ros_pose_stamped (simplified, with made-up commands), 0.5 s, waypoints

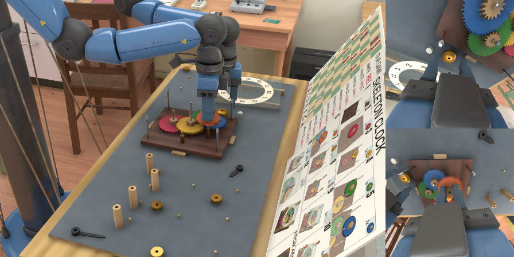R 569 -70 104, 0 0 -100, 17 -98 0, 20. L 567 81 47, -1 0 -100, -94 -35 1, 50. Base. Camera 822 -964 685, -26 79 -56, 95 31 0
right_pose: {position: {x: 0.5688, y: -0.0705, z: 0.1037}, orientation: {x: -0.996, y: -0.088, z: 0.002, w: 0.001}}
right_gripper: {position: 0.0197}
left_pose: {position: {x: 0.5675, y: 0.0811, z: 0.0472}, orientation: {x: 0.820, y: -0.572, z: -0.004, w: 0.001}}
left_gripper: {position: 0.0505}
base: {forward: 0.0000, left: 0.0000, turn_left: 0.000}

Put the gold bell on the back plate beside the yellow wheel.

right_pose: {position: {x: 0.5684, y: -0.0705, z: 0.0947}, orientation: {x: -0.996, y: -0.088, z: 0.001, w: 0.001}}
right_gripper: {position: 0.0000}
left_pose: {position: {x: 0.5674, y: 0.0817, z: 0.0327}, orientation: {x: 0.820, y: -0.572, z: -0.004, w: 0.001}}
base: {forward: -0.0002, left: 0.0000, turn_left: 0.000}
